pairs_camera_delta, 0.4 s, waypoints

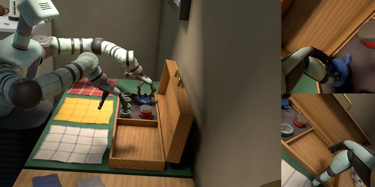R -111 58 1228, -8 91 40, 100 7 4, 81, tips 13 -10 103, 18 89 104, 3 90 105. L 23 7 1555, -8 91 40, -100 -6 -4, 41, tips 13 -13 105, 18 -66 105, 4 -66 105. Base. Camera 1483, 8 -91 -40

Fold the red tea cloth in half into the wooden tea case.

R: position x=+0 y=+0 z=+0 | L: position x=+0 y=-7 z=-2 grip=+1 thumb thumb_x=+0 thumb_y=-1 thumb_z=+0 index index_x=+0 index_y=+0 index_z=+0 middle middle_x=+0 middle_y=+0 middle_z=+0 | base forward=+0 left=+0 turn_left=+0.0
